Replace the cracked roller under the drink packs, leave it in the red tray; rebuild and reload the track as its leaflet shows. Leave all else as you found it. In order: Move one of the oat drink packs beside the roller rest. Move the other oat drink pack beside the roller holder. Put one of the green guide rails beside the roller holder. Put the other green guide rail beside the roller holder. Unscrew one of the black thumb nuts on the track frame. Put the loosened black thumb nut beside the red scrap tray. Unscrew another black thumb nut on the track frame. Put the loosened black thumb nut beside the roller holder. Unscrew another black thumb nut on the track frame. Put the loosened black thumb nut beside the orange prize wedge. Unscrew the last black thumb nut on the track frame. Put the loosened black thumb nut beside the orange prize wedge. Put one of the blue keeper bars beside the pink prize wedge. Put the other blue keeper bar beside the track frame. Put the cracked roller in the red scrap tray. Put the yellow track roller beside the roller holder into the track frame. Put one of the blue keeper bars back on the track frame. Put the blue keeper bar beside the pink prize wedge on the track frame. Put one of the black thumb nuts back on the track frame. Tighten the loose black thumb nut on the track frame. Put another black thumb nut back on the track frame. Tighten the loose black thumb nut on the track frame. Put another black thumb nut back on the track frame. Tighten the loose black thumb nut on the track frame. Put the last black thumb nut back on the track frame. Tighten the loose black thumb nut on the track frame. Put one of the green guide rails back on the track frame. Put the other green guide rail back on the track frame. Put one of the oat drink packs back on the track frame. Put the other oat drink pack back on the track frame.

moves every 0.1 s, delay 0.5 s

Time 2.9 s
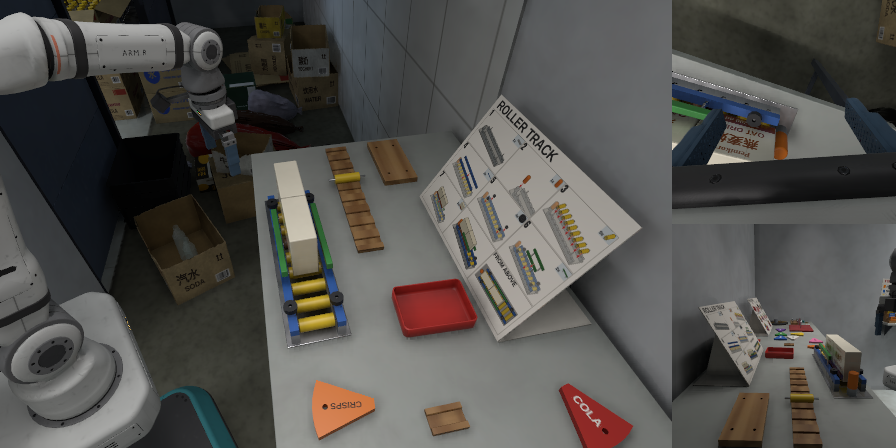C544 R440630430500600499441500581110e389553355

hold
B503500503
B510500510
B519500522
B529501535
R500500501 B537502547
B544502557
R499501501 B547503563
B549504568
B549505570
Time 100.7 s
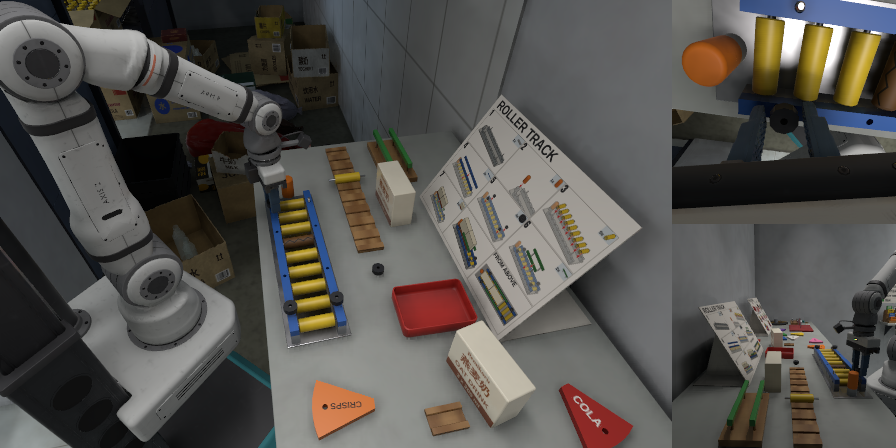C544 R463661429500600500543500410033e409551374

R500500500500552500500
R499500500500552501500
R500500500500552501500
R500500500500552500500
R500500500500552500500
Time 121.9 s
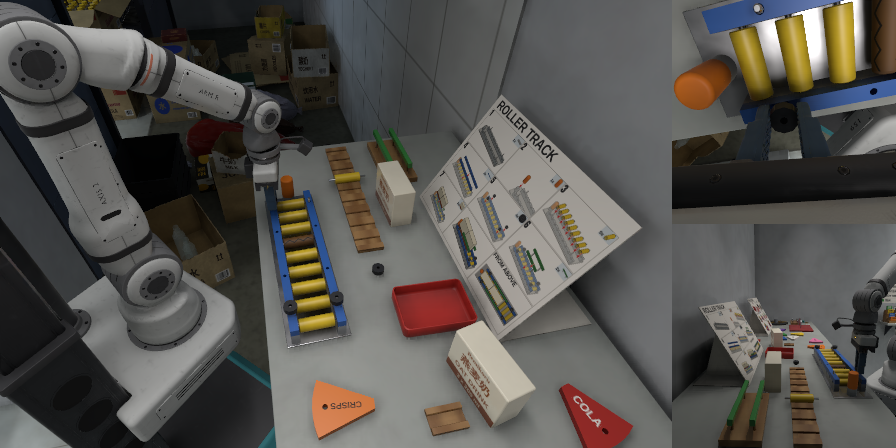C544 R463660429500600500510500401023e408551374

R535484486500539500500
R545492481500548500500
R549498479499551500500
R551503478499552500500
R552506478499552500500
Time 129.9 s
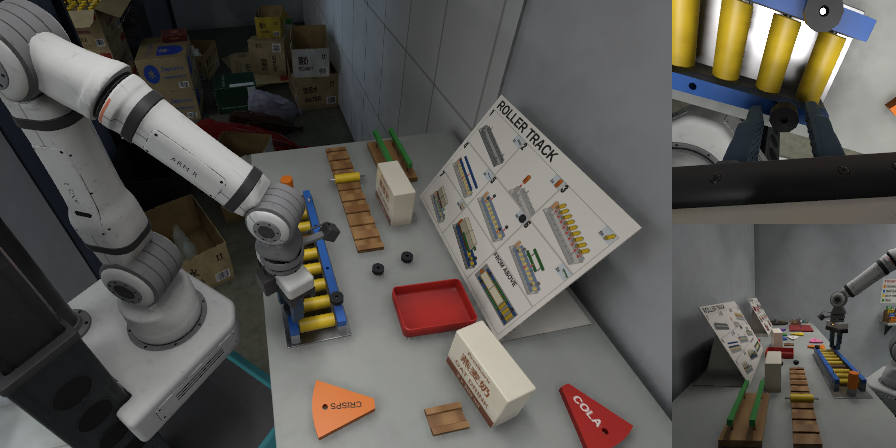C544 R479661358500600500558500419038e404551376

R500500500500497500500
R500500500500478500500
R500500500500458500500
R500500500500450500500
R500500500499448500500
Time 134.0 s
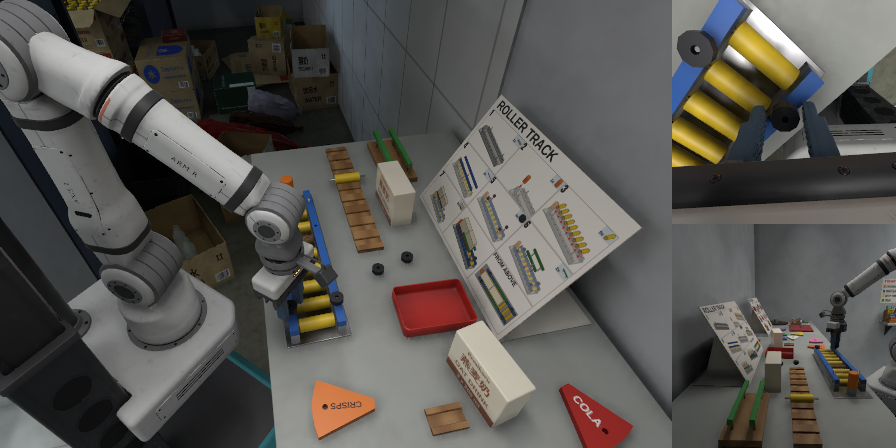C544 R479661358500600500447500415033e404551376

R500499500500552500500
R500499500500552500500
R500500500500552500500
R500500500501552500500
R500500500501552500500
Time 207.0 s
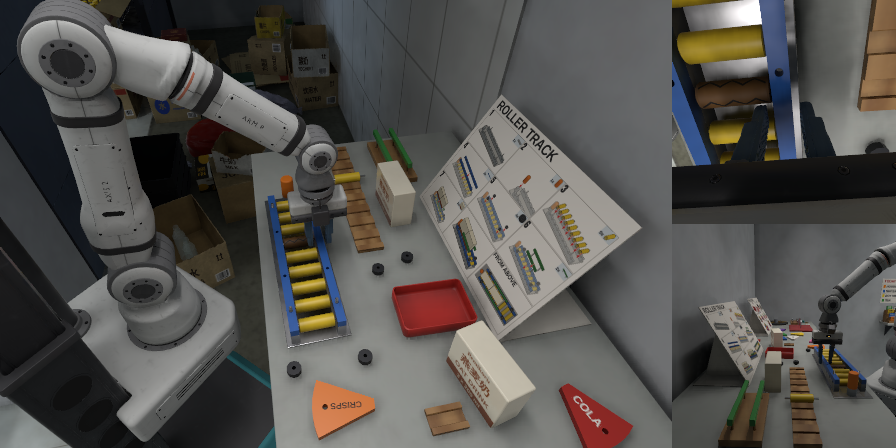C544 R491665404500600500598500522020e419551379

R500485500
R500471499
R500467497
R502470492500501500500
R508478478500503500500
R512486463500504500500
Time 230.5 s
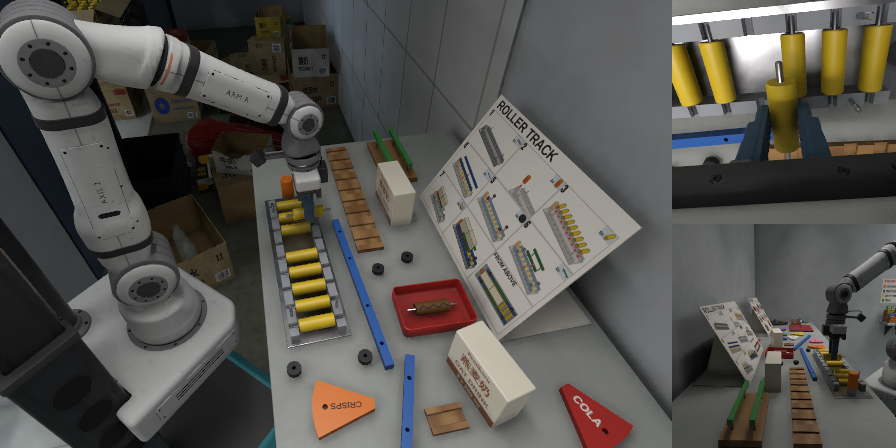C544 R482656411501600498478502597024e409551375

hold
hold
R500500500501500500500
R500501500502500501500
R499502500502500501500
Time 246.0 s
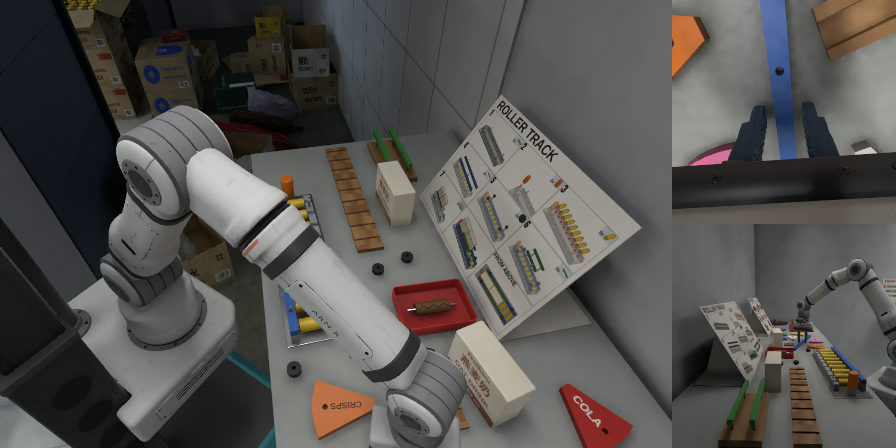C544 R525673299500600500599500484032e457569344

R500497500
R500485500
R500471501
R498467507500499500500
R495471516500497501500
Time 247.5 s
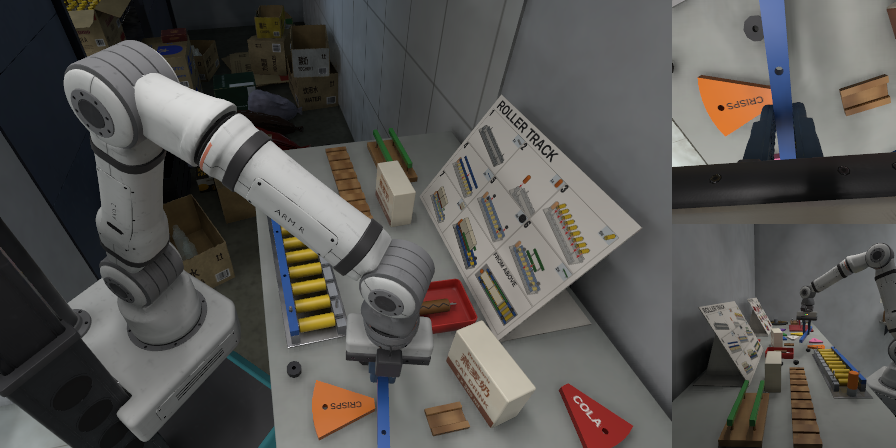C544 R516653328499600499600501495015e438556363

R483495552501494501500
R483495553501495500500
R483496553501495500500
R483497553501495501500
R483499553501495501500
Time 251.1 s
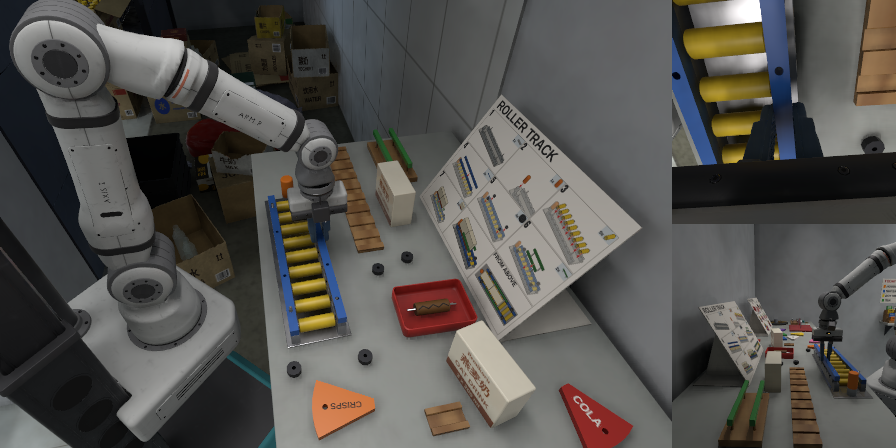C544 R491663403500600500597500522015e418551378

R500503500
R500500500
hold
hold
hold
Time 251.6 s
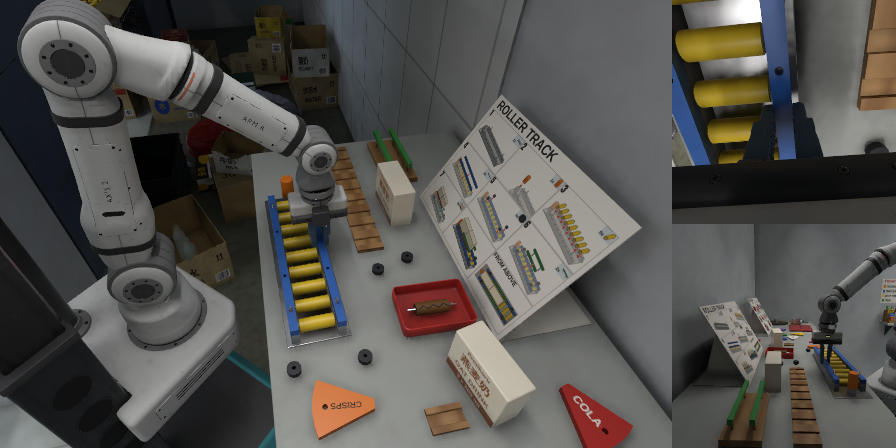C544 R491665403500600500597500522015e420551379

hold
hold
R500500500500500500523
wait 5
R500494499
R500482498500498500500
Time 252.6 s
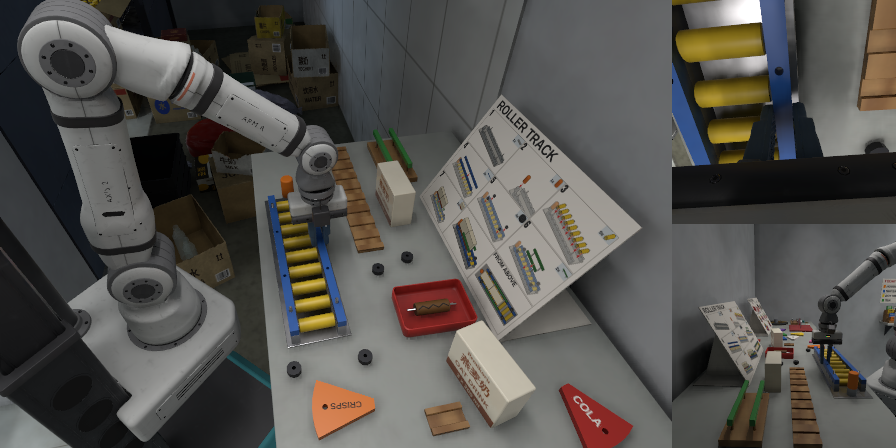C544 R491665404500600500597500522023e420551379

R498474491500494500500
R496476478500489500500
R495482465500485500500
R494489458500483500500
R493494455499483500500
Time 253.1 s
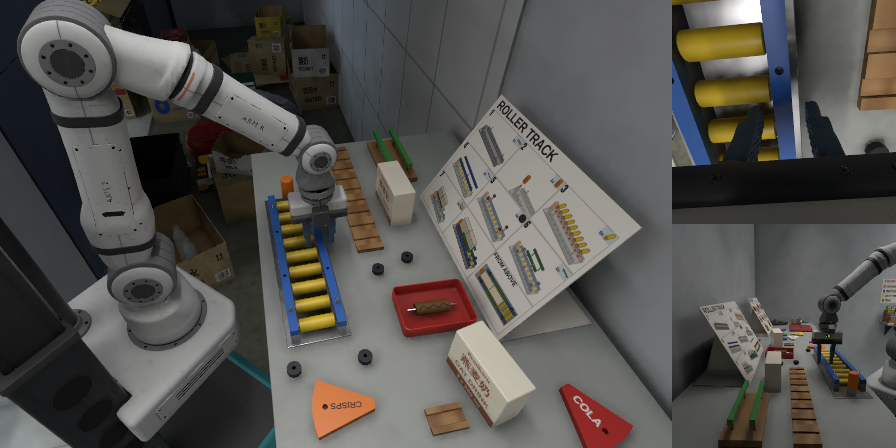C544 R491663403500600500597500523038e417551378

R493497453499483500500
R493498452499482500500
R493499452499482500500
R493501453499482500500
R493503453499482500500
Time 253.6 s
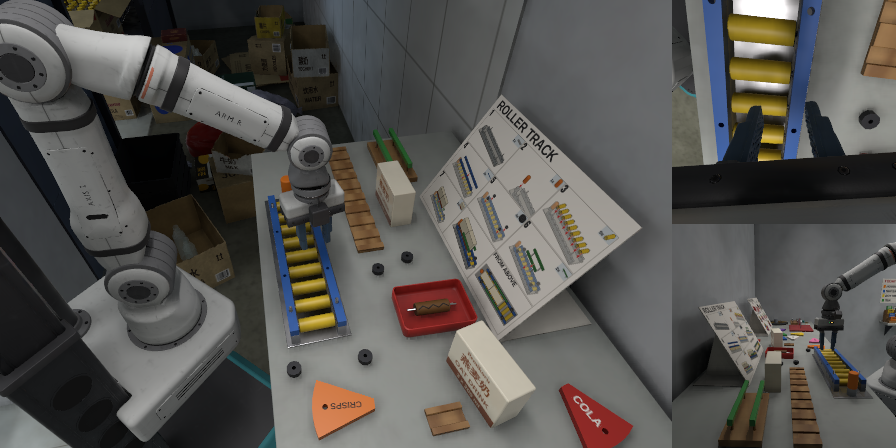C544 R488653387500600501589500546038e406551375

R493505453498482500500
R493506453498482500500
R494510455499483500500
R494517458499483500500
R495522466499485500500
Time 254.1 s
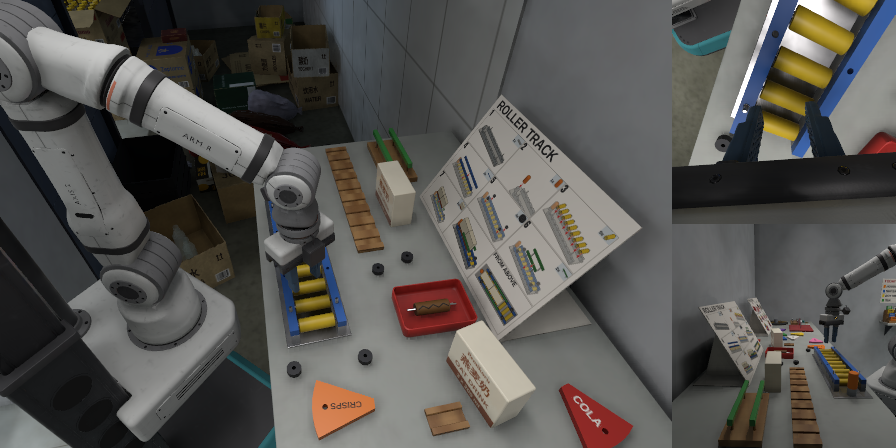C544 R485652362500600501569499572038e404551376

R497525480499488501500
R499521491499492501500
R500511497499496500500
hold
hold
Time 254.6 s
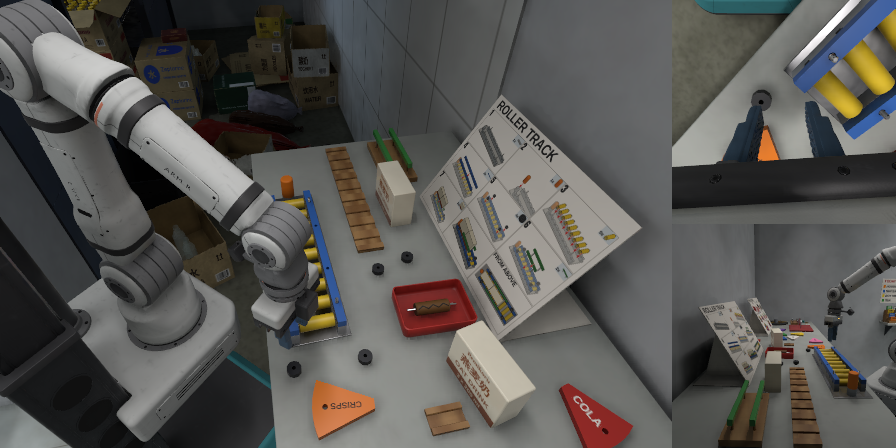C544 R482658338501600501542499591038e412551374

R500501500
R500505500
R501513500
R501518500
R500518500
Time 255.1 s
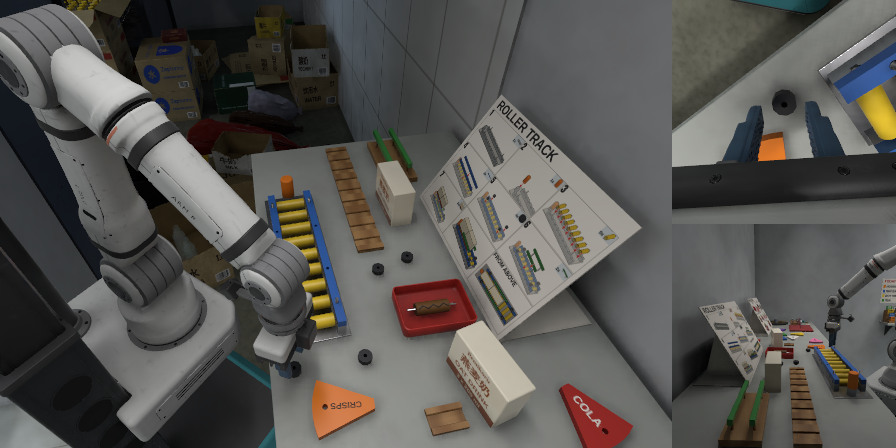C544 R481665335500600500533500594038e416551371

R500513500
hold
hold
hold
R500500500500500500476
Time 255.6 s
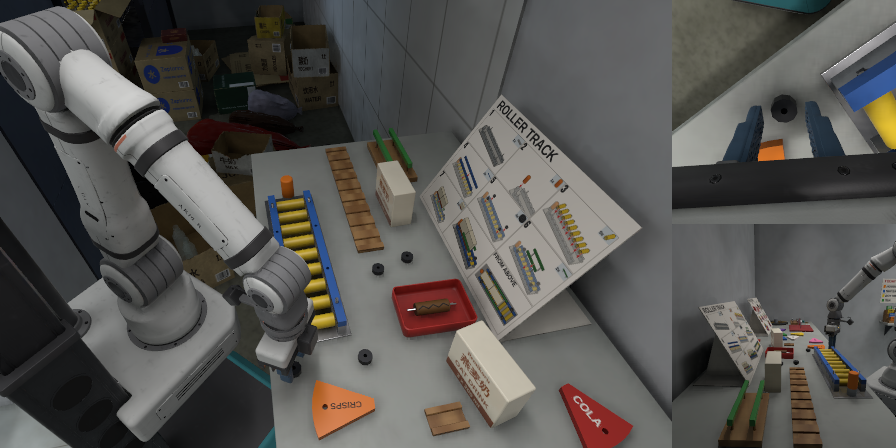C544 R481671335500600500533500594038e420552369

hold
hold
hold
hold
hold
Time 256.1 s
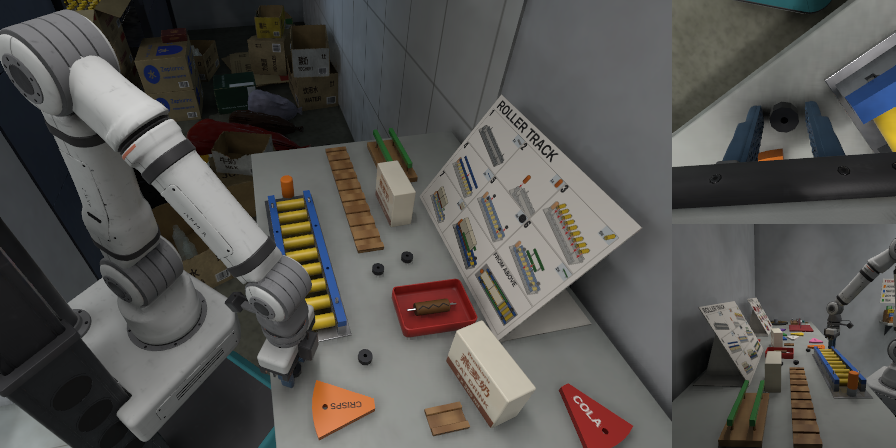C544 R481673335500600500533500594038e421552368

R500493500500499500500
R500478500500497500500
R500468501500486500500
R502469503499468500500
R505474507499454501500
R508478511500449501500
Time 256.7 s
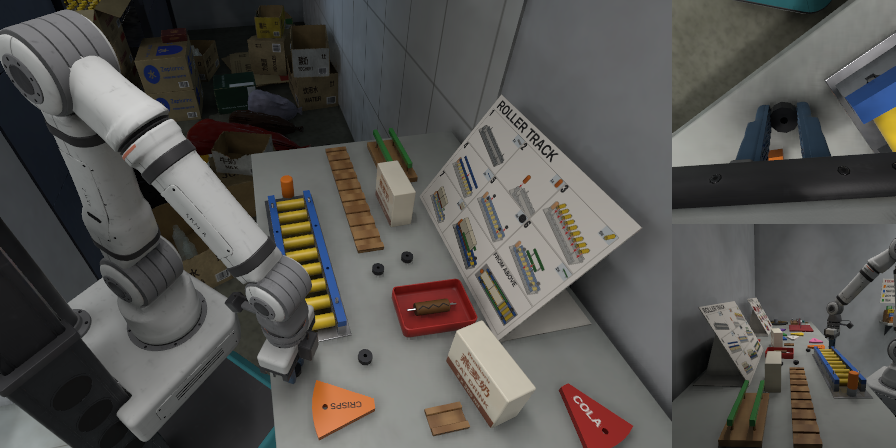C544 R481673335500600500533500594023e421552369

R510481515500448500500
R512485518500448500500
R514488520500448500500
R515491521500449500500
R515492521500449500500
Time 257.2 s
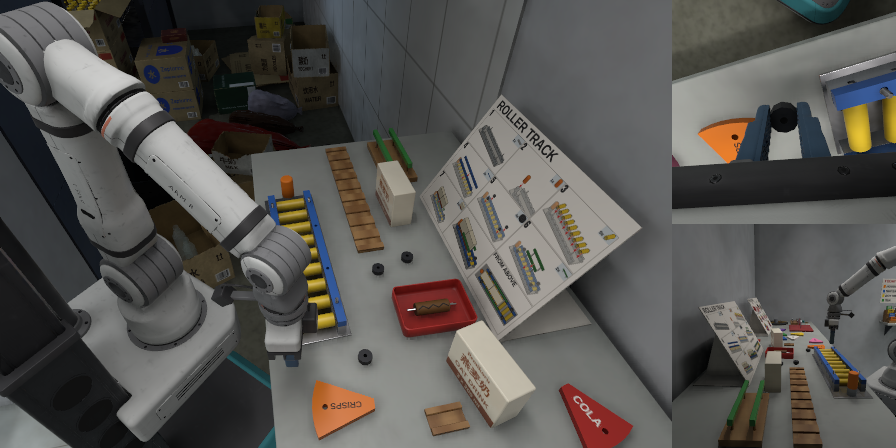C544 R483658337500600499480500598023e412551374

R514493521500448500500
R515495522501448500500
R516497522501449500500
R515501522500449500500
R514507520500448500500
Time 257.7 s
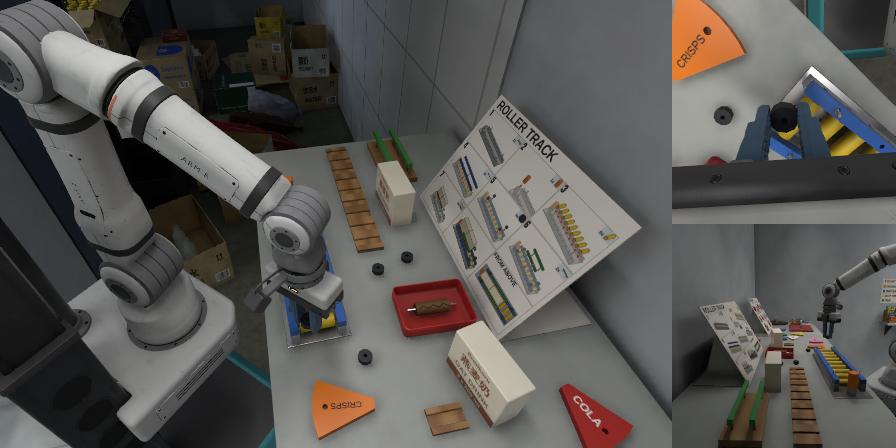C544 R490651347500600499408500538023e411551374

R511512516500452500500
R507518509501461499500
R502517504501474499500
R501508501500488500500
R500502500
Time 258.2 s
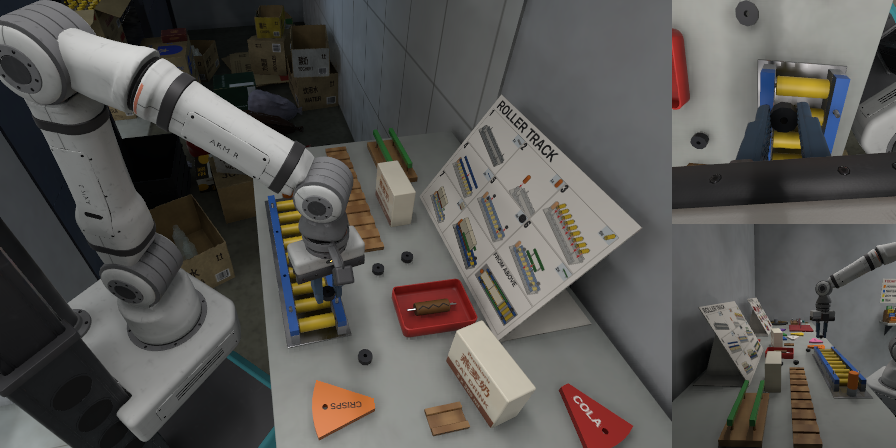C544 R498650359500600499417499444023e416551374

hold
hold
R500500500
R500502500500500499500
R499504500
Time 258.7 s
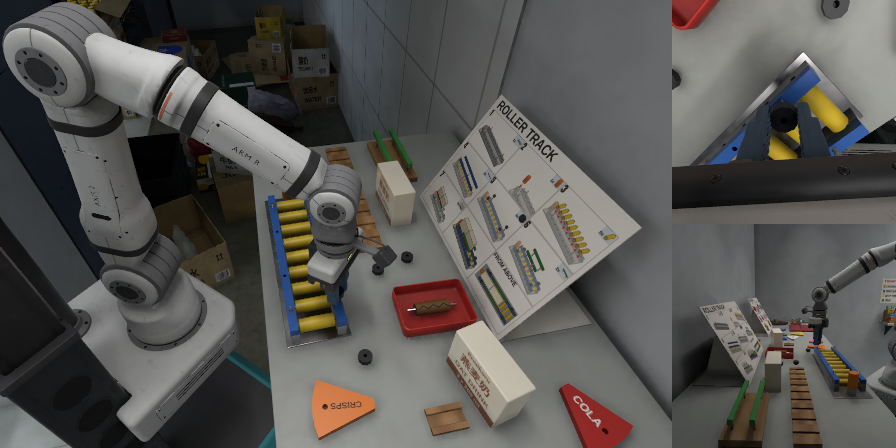C544 R500657363500600500455500411023e421551373

R499504500
R500504500
R500504500
R500504500
R500504500
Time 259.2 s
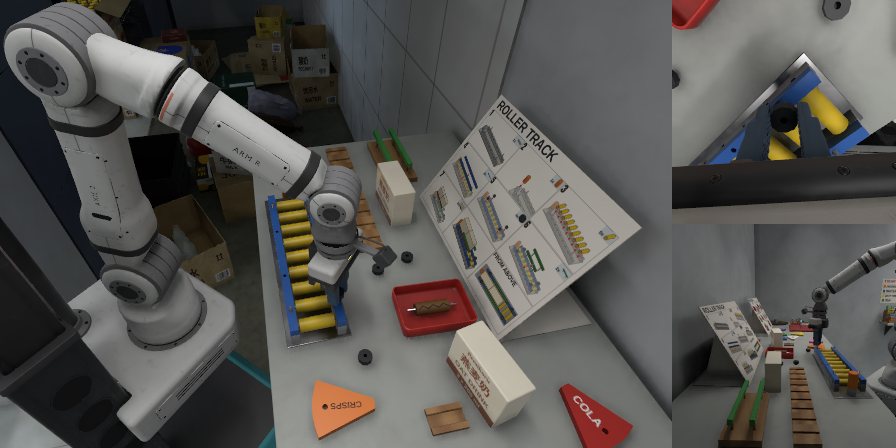C544 R500658363500600500455500411023e420551373

R500505500
R500505500
R500500500
hold
hold
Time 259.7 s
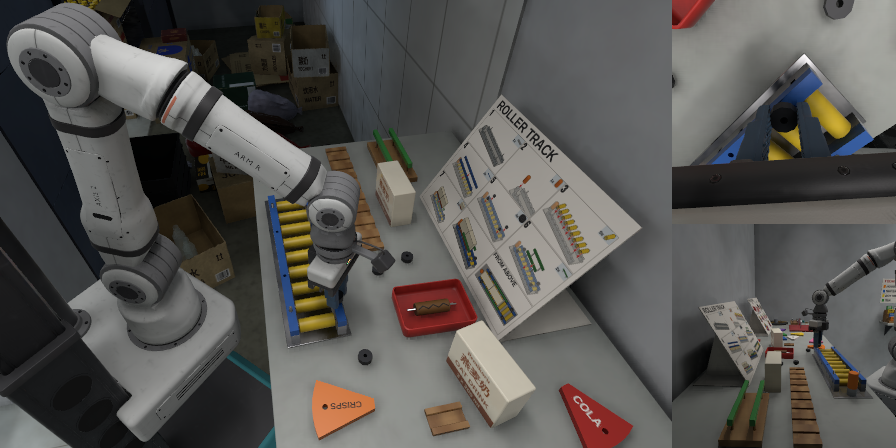C544 R500660363501600500455500411023e422552373

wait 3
R500500500500522500500
R500500500501545500500
R500500500501553500500
R500500500501553500500
R500500500501553500500
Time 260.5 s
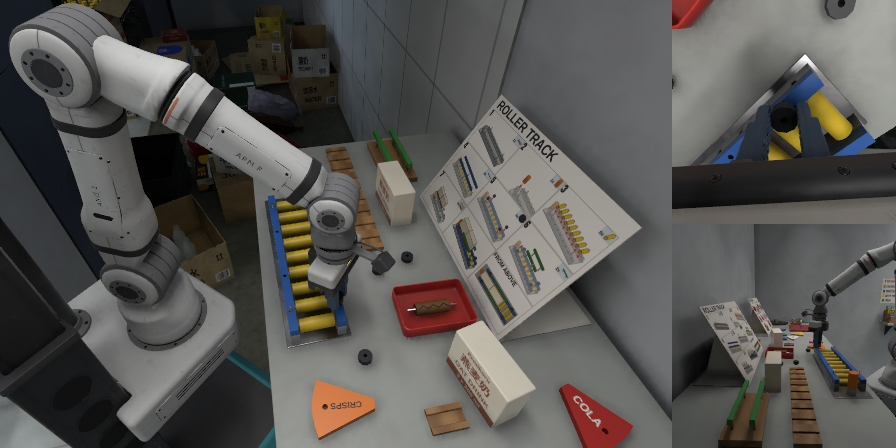C544 R500660363500600500455500411023e422552373

R500500500501554500500
R500500500502554500500
R500500500502553499500
R501500500501553500500
R501500500501554500500
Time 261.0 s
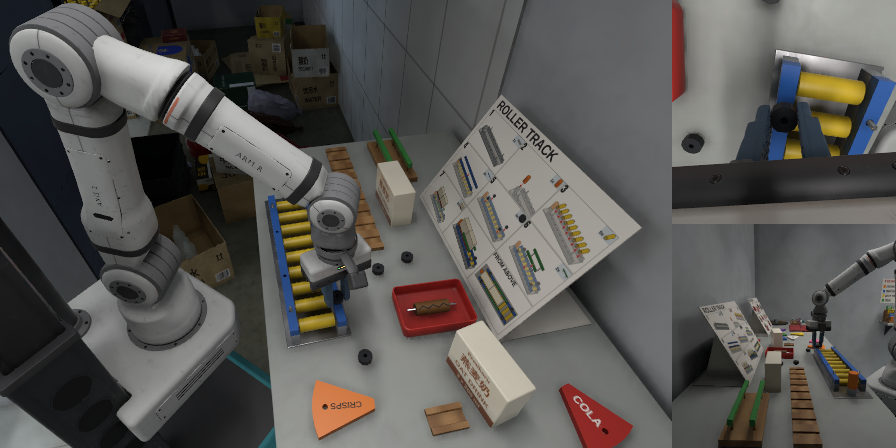C544 R500660363500600500404500473023e422552373

R501500500501554500500
R501500500501553500500
R501500500501553500500
R501500500501554500500
R501500500501554500500
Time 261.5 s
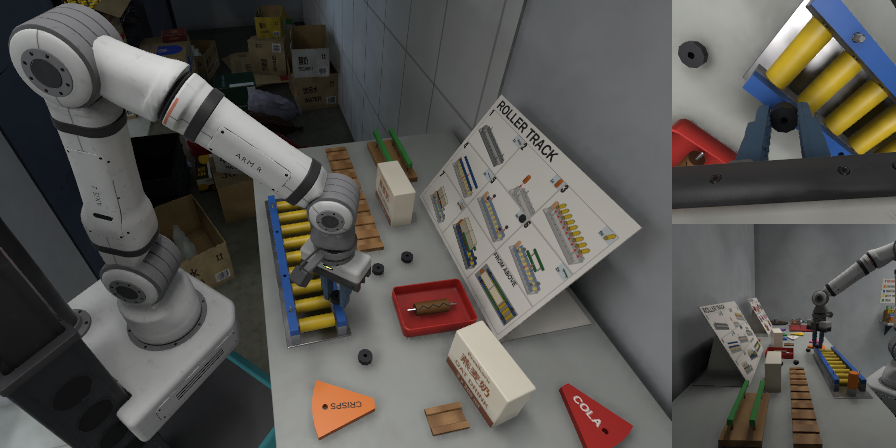C544 R500660363500600500426500567023e422552373

R501500500501553500500
R501500499501553500500
R501500499501554500500
R501500499501554499500
R501500499501553499500
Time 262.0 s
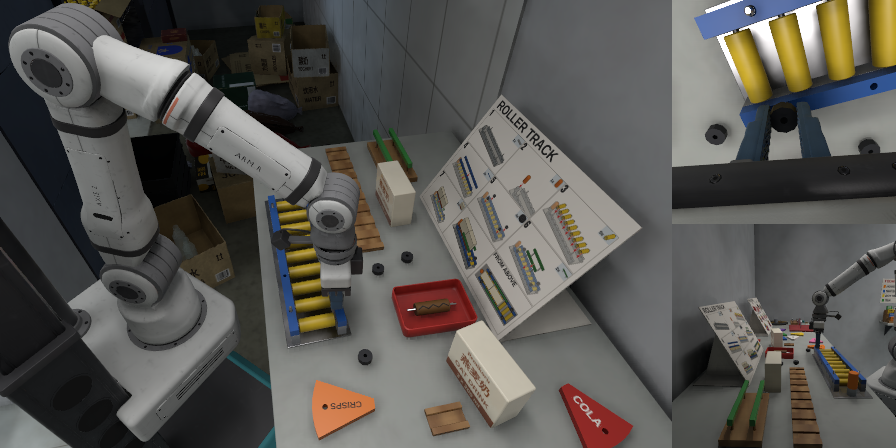C544 R500661363500600500518500598023e422552373

R501500499501553499500
R501500499501553499500
R501500499501554499500
R500500499501554499500
R500500499501553499500
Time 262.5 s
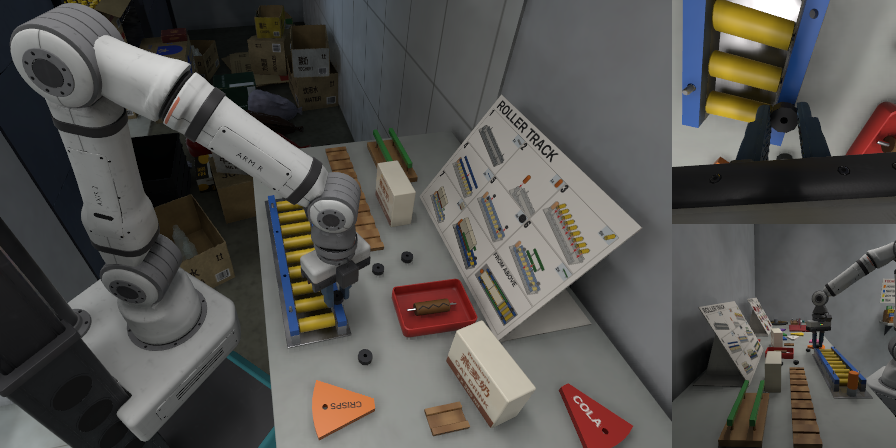C544 R500661363500600500593500537023e422552373

R500500499501553500500
R500500499501554500500
R500500499501550500500
R500500499501531500500
R500500499500511500500
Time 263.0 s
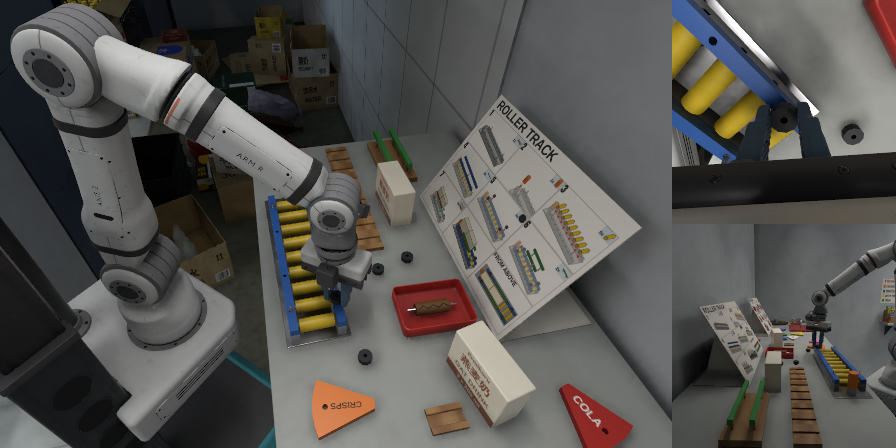C544 R500661363500600500581500441023e422552373

hold
hold
R500500499500500500510
hold
hold
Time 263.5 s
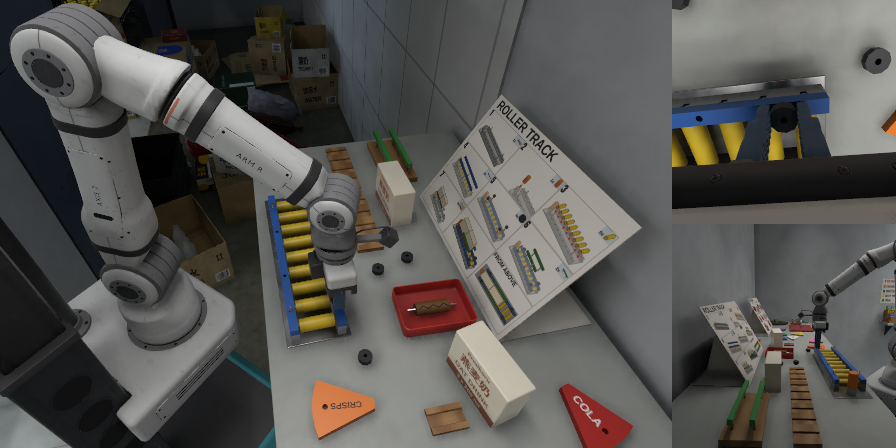C544 R500661363500600500516500401023e422552373

hold
R500500501500496500500
R500500500500478500500
R500500500500458500500
R500499500499450500500
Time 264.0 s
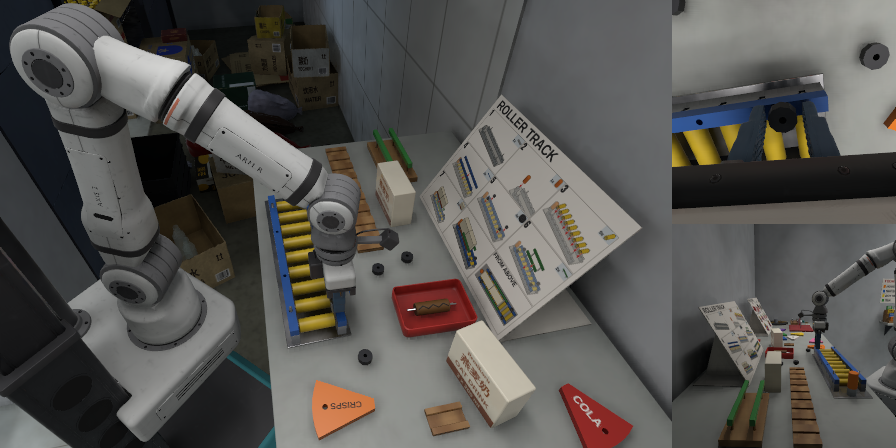C544 R500661363500600500516500401033e422552373

R500499500499448500500
R500500500500448500500
R500500500500448500500
R500500500500448500500
R500500500499448500500
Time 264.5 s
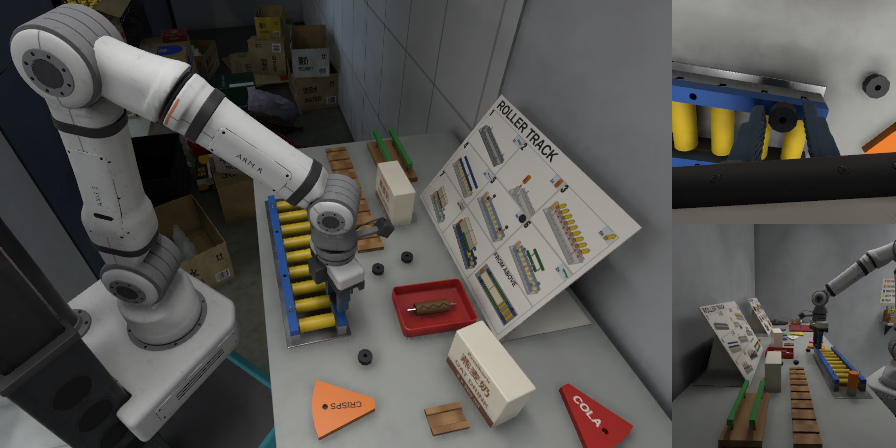C544 R500661363500600500562500422033e422552373

R500500500499448500500
R500500500500448500500
R500500500500448500500
R500500500500448500500
R500500500499448500500
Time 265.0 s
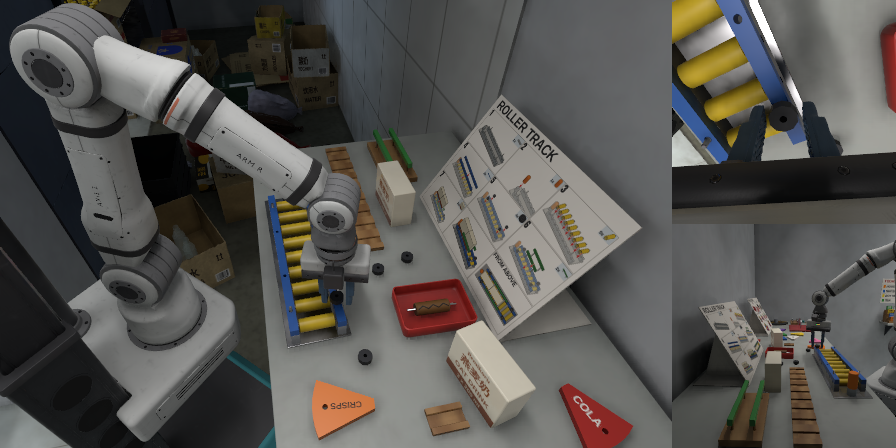C544 R500661363500600500600500509033e422552373

R500500500499449500500
R500500500500449500500
R500499500500448500500
R500499500499448500500
R500500500499448500500
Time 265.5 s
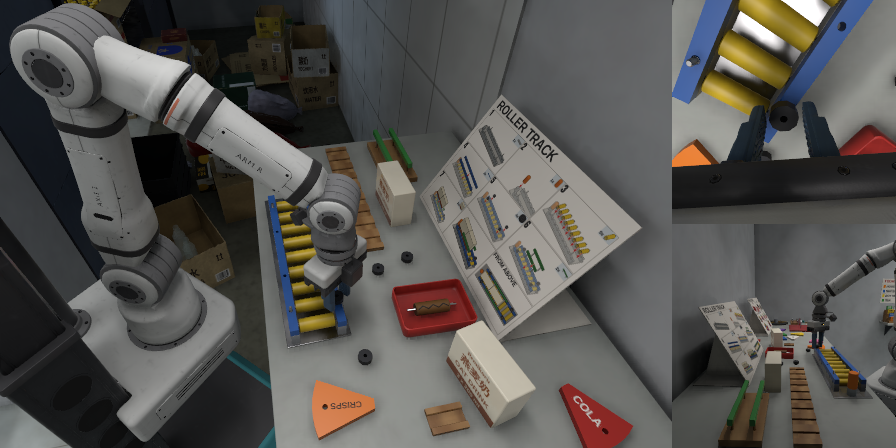C544 R500661363500600500548500588033e422552373

R500500500499448500500
R500500500500448500500
R499500500500448500500
R500500500499448500500
R500500500499448500500
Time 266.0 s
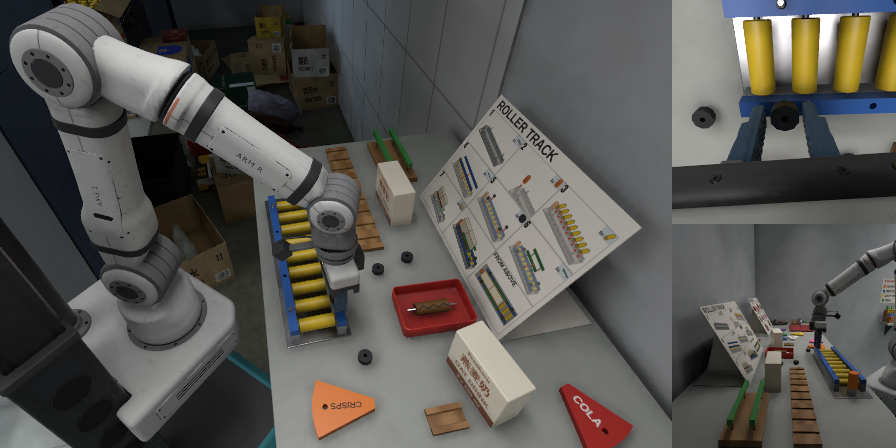C544 R500661363500600500454500589033e422552373

R500500500500448500500
R500500500500448500500
R500500500500448500500
R500500500499448500500
R500500500499452499500
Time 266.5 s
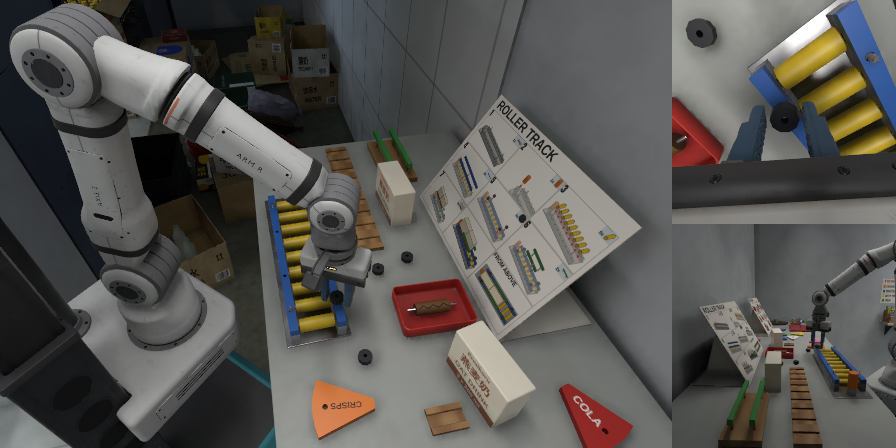C544 R500661363500600500401500511033e422552373

R500499500500470500500
hold
R500500500500499500500
hold
R500500500500500500483
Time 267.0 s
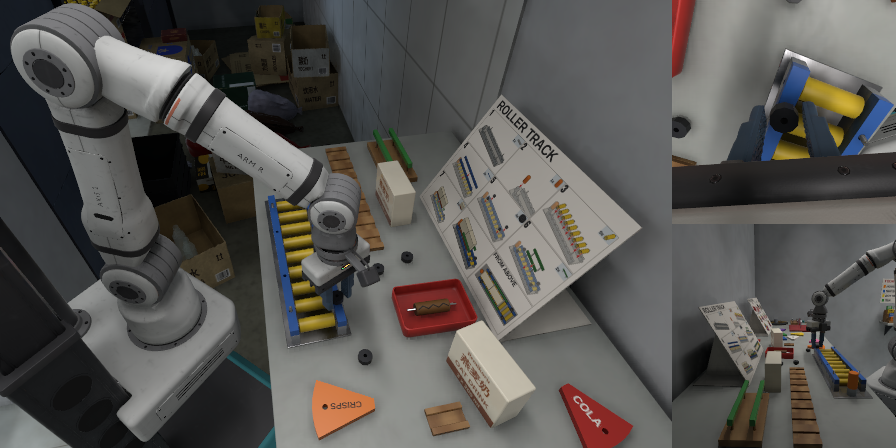C544 R500661363500600500434500425033e422552373

hold
hold
hold
R500500500500504500500
R500500500500523500500
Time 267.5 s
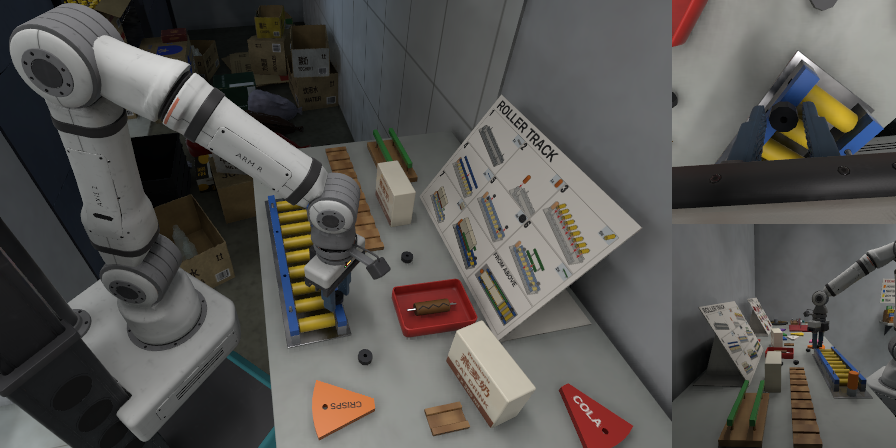C544 R500661363500600500442500419033e422552373

R500500500501544500490
R500500500501554500500
R500500500501555500500
R500500500501555500500
R500500500501556499500
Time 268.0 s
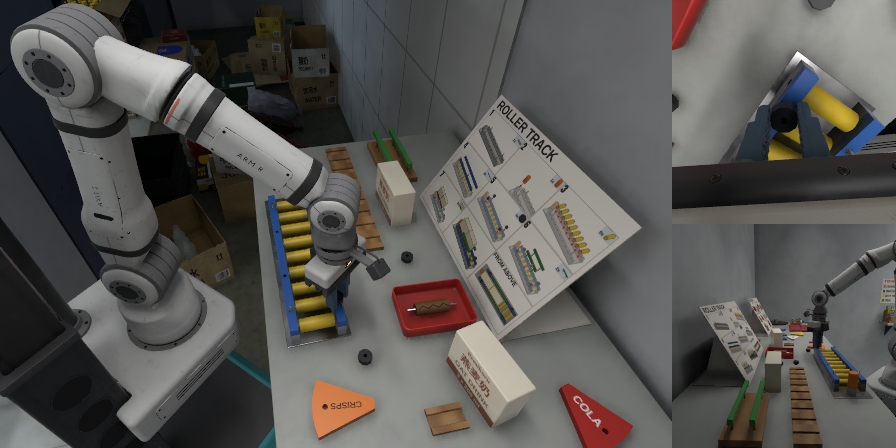C544 R500661363500600500430500428023e422552373

R501500500501556499500
R501500500501555500500
R501500500500555499500
R501500500500556499500
R501500500501556499500
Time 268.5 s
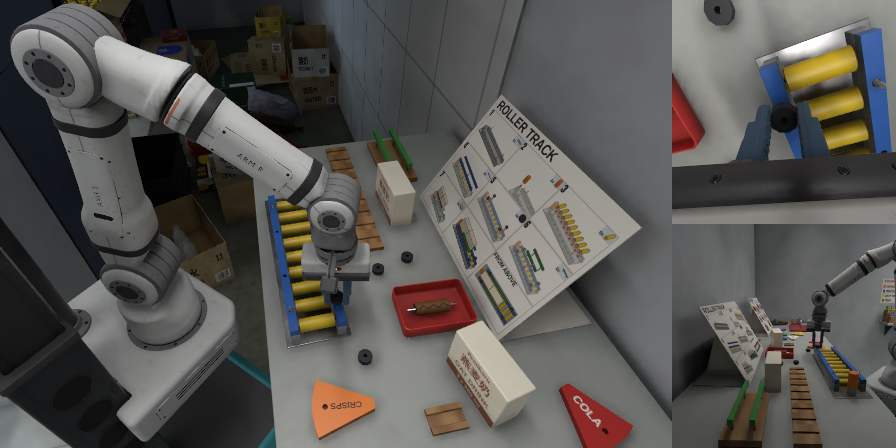C544 R500661363500600500403500523023e422552373

R501500500501555499500
R501500500501555499500
R501500500501556499500
R501500499501556499500
R501500499501555499500
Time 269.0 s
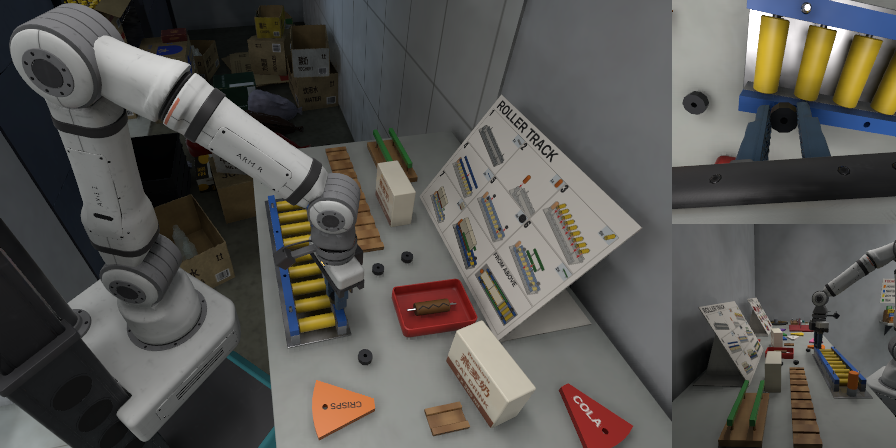C544 R500661363500600500471500596023e422552373

R501500499501555499500
R501500499501555499500
R501500499501556499500
R501500499501556499500
R501500499501555499500
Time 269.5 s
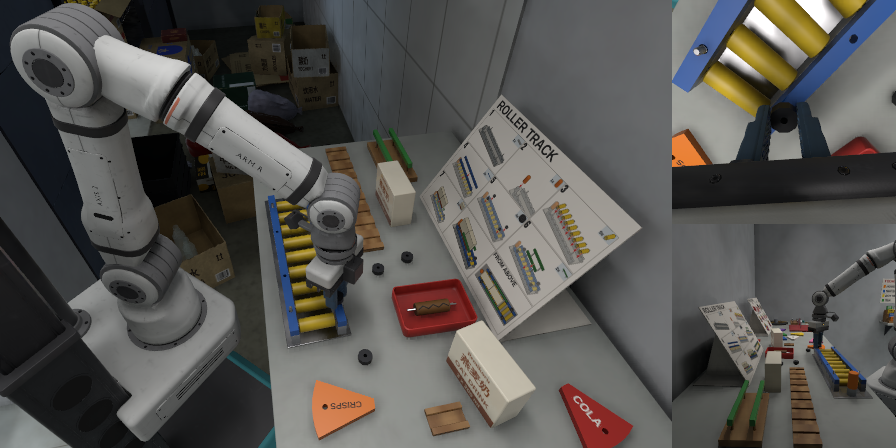C544 R500661363500600500569500573023e422552373

R500500499500555499500
R500500499500556499500
R500500499501556499500
R500500499500555499500
R500500499500551500500
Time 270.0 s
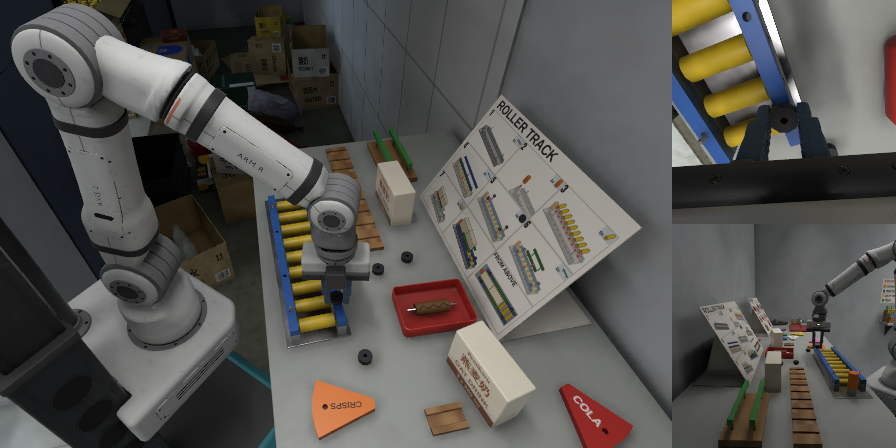C544 R500661363500600500597500477023e423552373

R500500499500532500500
R500500499500512500500
hold
hold
R500500499500499500510
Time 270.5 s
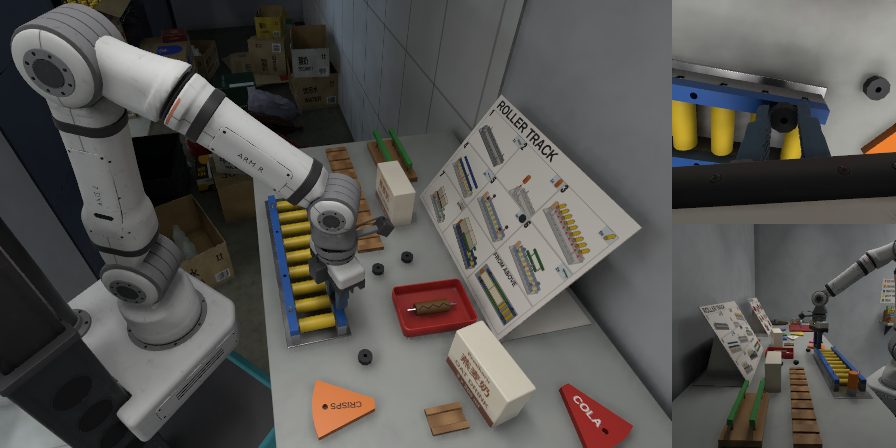C544 R500661363500600500531500405023e423552373

hold
hold
hold
R500500501500496500500
R500500501500478500500
R500500500500459500500
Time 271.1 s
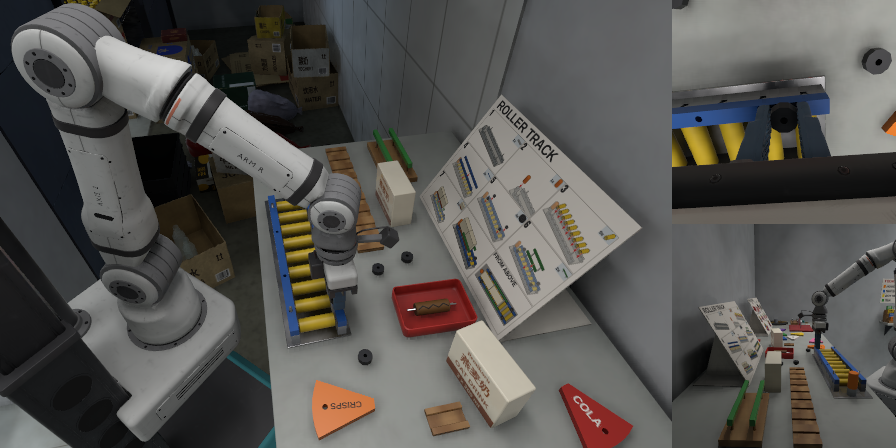C544 R500661363500600500521500402025e423552373

R500499500500450500500
R500499500500448500500
R500500500499448499500
R500500500499448499500
R499500500500448500500
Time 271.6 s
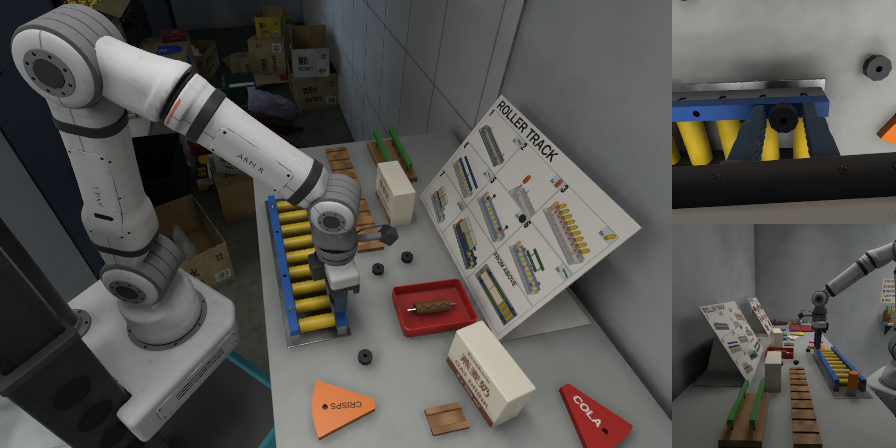C544 R500661363500600500542500409033e423552373

R500500500500448501500
R500500500499448500500
R500500500499448500500
R500500500500448500500
R500500500500448500500
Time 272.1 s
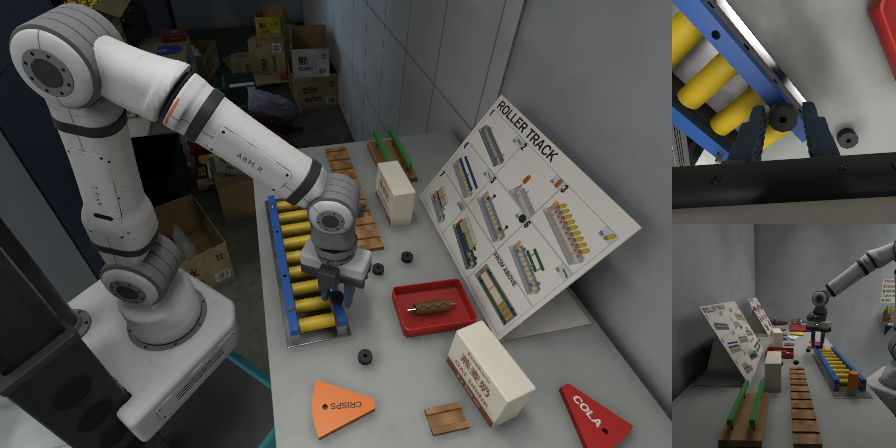C544 R500661363501600500599499485033e422552373

R500500500499448500500
R500499500499448500500
R500500500500448500500
R500500500500448500500
R500500500499449500500
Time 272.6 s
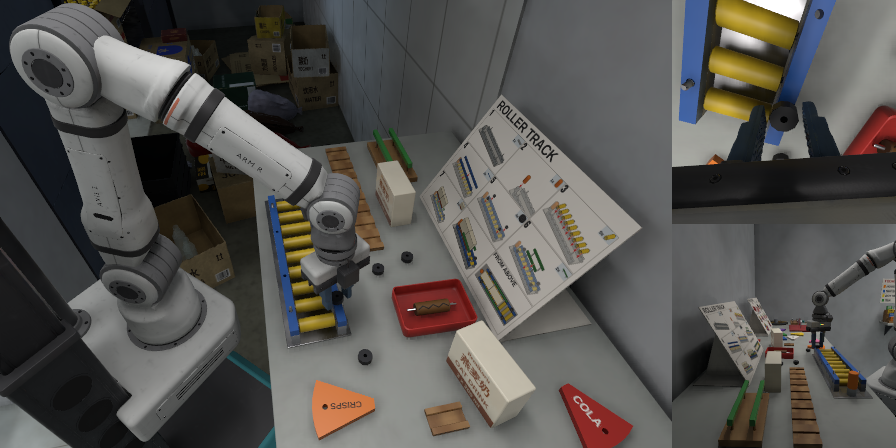C544 R500661363500600500568499574033e422552373

R500500500499449500500
R500500500499448500500
R500500500500448500500
R500500500500448500500
R500500499499448500500
